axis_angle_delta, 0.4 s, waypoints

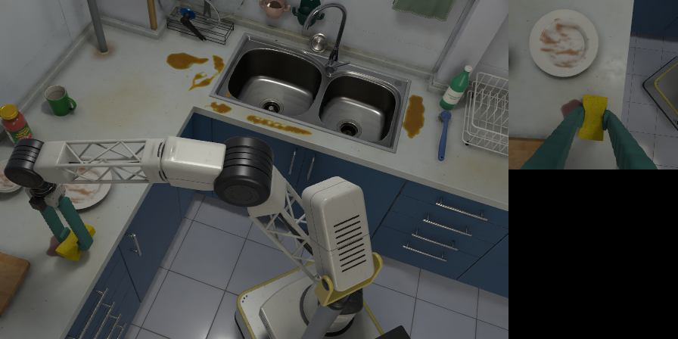R 508 736 896, 1 -1 -100, -70 -71 0, 47. Camera -282 599 2258, 48 -30 -82, -43 -90 7

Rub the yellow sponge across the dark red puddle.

position: -0.7 0.7 -4.2; rotation: 0.73 0.68 0.01 0.9; gripper: 4.4
